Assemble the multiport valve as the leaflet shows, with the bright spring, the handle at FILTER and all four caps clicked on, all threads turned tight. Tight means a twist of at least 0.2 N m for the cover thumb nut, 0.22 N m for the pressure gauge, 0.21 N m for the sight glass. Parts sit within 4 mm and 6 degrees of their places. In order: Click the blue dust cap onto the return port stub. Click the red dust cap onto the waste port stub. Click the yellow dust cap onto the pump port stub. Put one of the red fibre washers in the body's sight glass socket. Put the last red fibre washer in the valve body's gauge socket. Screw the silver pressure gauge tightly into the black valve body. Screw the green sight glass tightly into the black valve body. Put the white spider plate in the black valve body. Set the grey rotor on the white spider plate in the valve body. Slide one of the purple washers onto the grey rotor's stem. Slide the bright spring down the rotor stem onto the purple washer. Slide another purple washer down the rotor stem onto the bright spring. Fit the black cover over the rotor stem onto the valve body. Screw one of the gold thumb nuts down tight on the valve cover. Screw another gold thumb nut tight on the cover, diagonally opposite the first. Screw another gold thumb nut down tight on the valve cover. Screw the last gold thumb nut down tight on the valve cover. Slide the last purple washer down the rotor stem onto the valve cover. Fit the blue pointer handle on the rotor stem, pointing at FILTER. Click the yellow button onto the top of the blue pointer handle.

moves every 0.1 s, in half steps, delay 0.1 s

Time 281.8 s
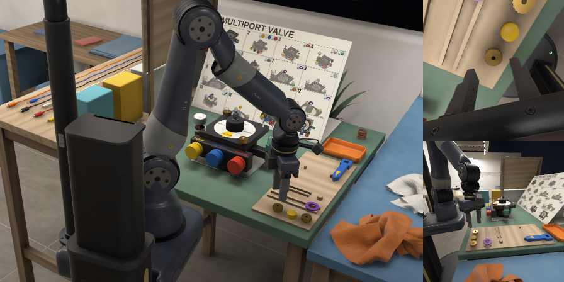C528 R553699553500600500521500402043e496581539

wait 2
R500510500500500500495
R500524500
R500536500
R500542500
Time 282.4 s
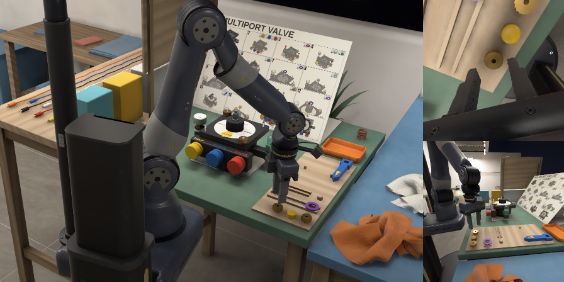C528 R553703553500600500521500402038e498581539

R500540500
R500532500
R499522498
R499514498
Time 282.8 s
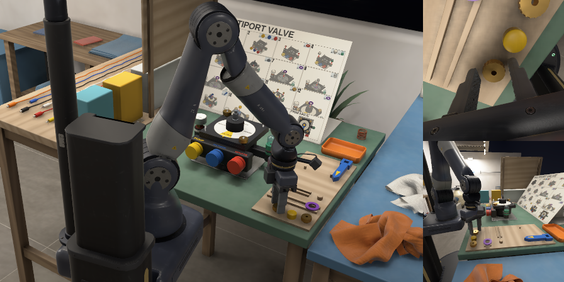C528 R554711553500600500521500402038e505584541

R500506500
hold
hold
R500500500500500500493
hold
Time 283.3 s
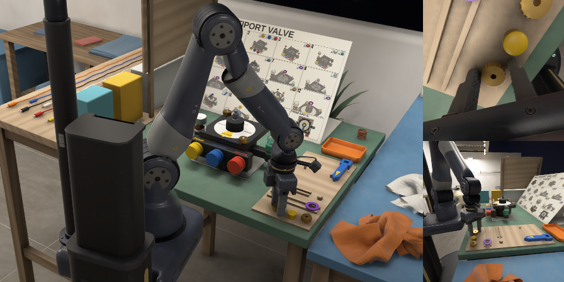C528 R554712553500600500521500402038e507585541

hold
R498498501500500500493
hold
R500500500500500500493
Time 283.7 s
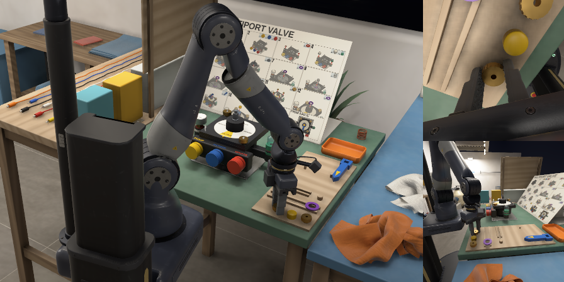C528 R554712553500600500520500402027e507585541

hold
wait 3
R499484498
R498466501500494500500
R491458510500468500500
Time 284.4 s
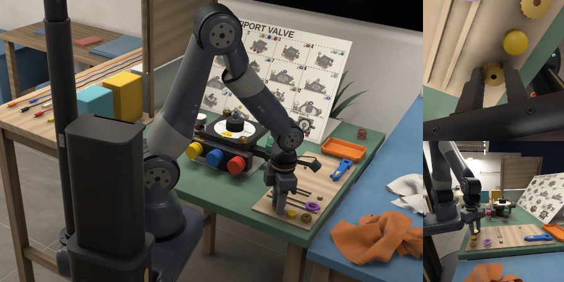C528 R554711553500600500521500402026e506584541

R484458521501440502500
R476460532501424502500
R467462544500416500500
R461464551500414500500
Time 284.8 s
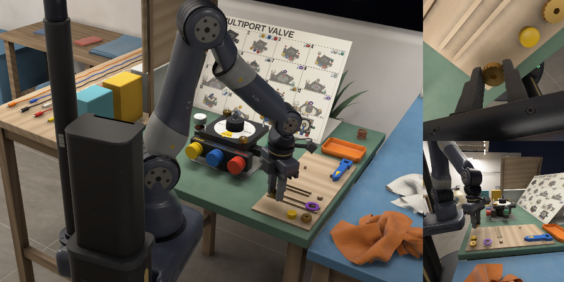C528 R550702557499600500556500417026e497581540

R456466555500412500500
R454466555501412502500
R455468557503414501500
R456468559503414501500
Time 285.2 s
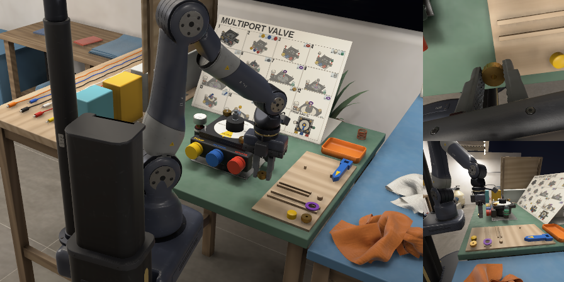C528 R541694568500600499595500469026e487579540

R456468559500412500500
R455470557500414500500
R455470557501414502500
R455468557501414502500
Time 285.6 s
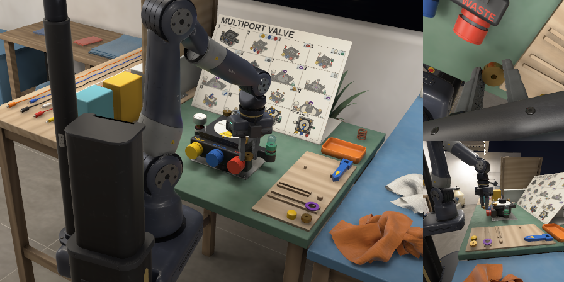C528 R532688581500600499594500533026e481578539

R458468558503414501500
R456470559503414501500
R454470560500412500500
R455468557500414500500
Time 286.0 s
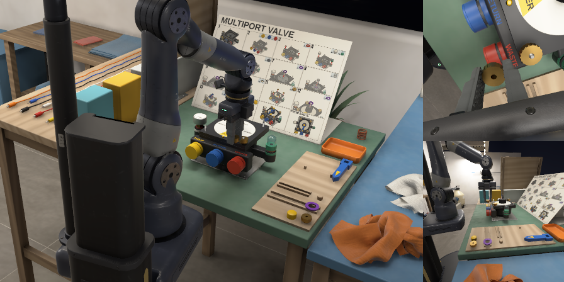C528 R522681594500600500554500584026e478578539

R455470557501414502500
R457472556501414502500
R458476554501414502500
R459482551501414502500
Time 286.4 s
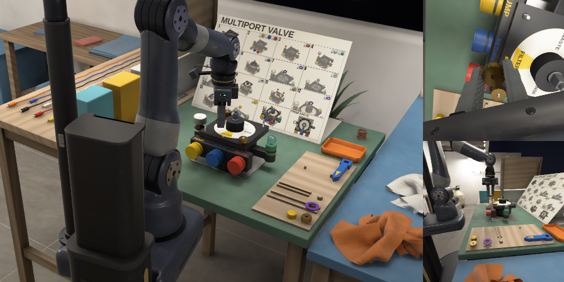C528 R513674606500600500491501600026e477578541

R462492548500416500500
R470508539500422500500
R478520527503434501500
R488530515503452501500
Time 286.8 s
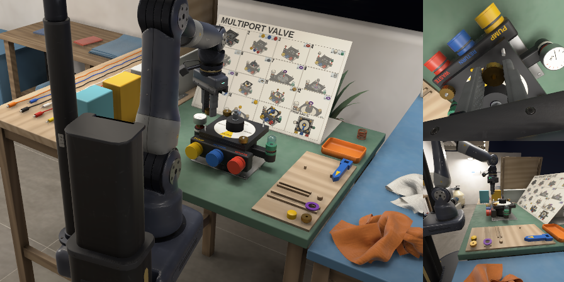C528 R505673617501600499434501575026e478579547

R496532506500470500500
R500528500500486500500
R500522500
hold
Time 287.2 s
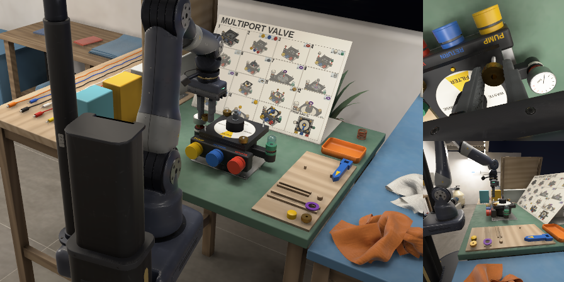C528 R503680619500600500417500556026e479579551

R501502497500500500500
R501500497
hold
hold
R500506500
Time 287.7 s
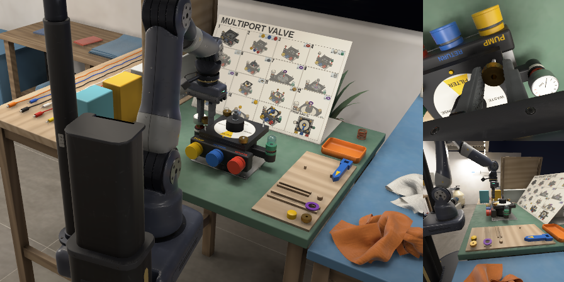C528 R503681619500600500417500556026e479580552

R500514500
R502518499
R501520497
R501518497
